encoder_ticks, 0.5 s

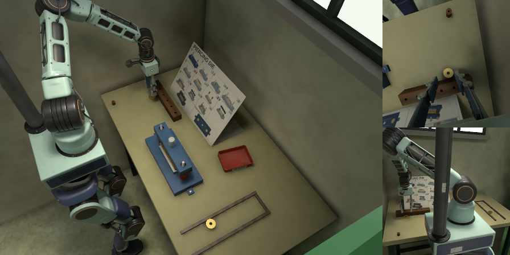R joints -76 55 -58 111 61 52 -14, 414 247 78, -1 -1 -100, 1 100 -1, 49. Torso joints 415. Base. Camera 88 -711 1099, 30 52 -80, 88 -48 2
1179,2677,1391,3310,2742,2645,1893,49,415,0,0,2048

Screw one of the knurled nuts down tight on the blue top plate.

1193,2699,1420,3303,2773,2620,1883,49,414,0,0,2048
